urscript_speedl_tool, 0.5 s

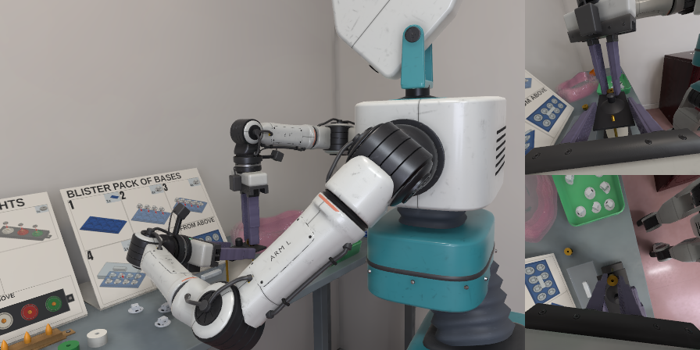R -40 313 1062, 0 100 0, 39 0 -92, 24. L -73 332 1025, 65 26 72, 74 0 -67, 72. Base. Camera 439, -1 15 99, 100 4 0

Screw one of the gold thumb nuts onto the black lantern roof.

speedl(in_tool([0.000, 0.000, 0.000, 0.00, 0.00, 1.96]), a=5) # right
rq_move(235) # right
speedl(in_tool([0.000, 0.000, 0.000, 0.00, 0.00, 0.00]), a=5) # left
rq_move(132) # left
set_base([0.000, 0.000, 0.000])
